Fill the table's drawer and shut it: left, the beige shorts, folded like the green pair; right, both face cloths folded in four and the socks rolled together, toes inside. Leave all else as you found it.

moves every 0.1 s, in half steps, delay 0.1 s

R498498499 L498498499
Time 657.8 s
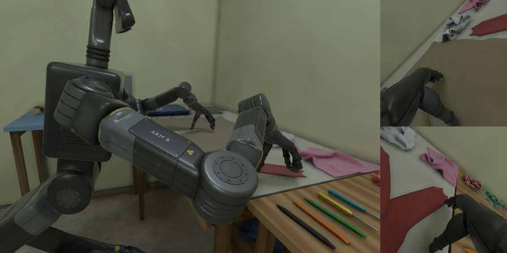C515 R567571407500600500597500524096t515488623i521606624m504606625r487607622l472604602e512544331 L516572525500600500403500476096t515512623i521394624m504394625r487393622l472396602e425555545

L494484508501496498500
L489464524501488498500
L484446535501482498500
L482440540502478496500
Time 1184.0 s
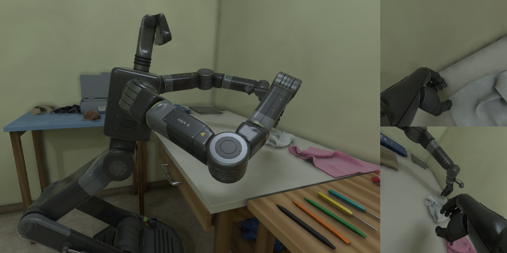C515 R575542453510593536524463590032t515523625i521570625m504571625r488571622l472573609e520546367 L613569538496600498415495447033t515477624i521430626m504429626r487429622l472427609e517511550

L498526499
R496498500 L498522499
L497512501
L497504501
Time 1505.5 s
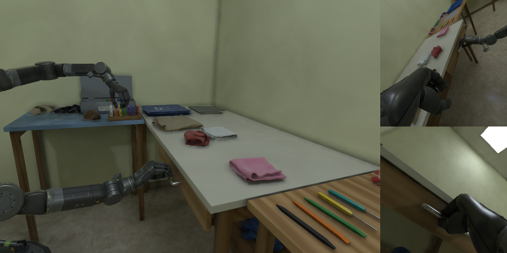C515 R478601449586534537531406514000t516542624i521553626m504550625r487551622l473559609e371589379 L403549537508600495412509546025t515473624i521433625m504433625r488433622l472431609e302507553

Rt504527485r501495498l500498500
Ri499479491m501494497
Rt503525487l500497499
R495498498i497480491
R491498496t502526487r500498499l501497499
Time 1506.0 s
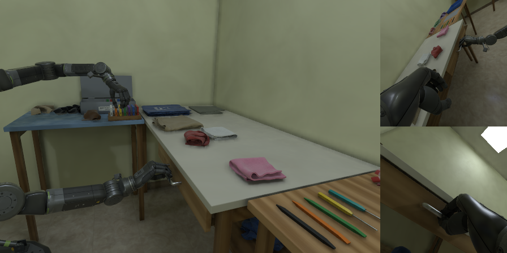C515 R478601449586534537531406514000t516544623i523553626m505547623r488549621l473559609e371589379 L403549537508600495412509546025t515473624i521433625m504433625r488433622l472431609e302507553

R489498495l501498500
R487498494
R487498494
R487498494
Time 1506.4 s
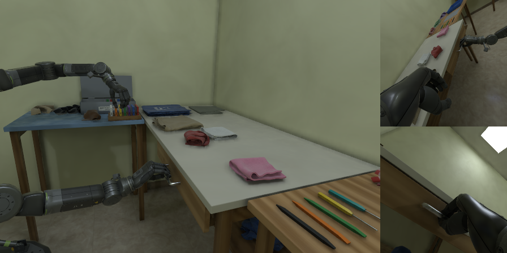C515 R477601448586534537531406514000t516543623i521552626m505547623r487549621l473558609e370590378 L403549537508600495412509546025t515473624i521433625m504433625r488433622l472431609e302507553

R487498494
R487498494
R488498492
R488498492l501497499
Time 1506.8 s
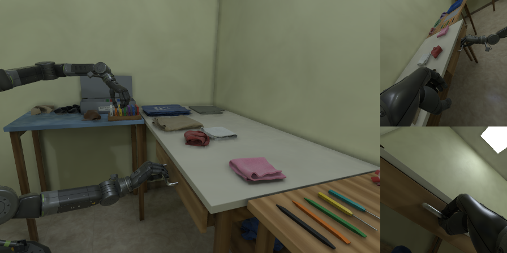C515 R475601448586534537531406514000t516543623i521552626m505547623r487549621l473558609e368591377 L403549537508600495412509546025t515473624i521433625m504433625r488433622l472431609e302507553

R488498492
R488498492
R488498492
R488498492
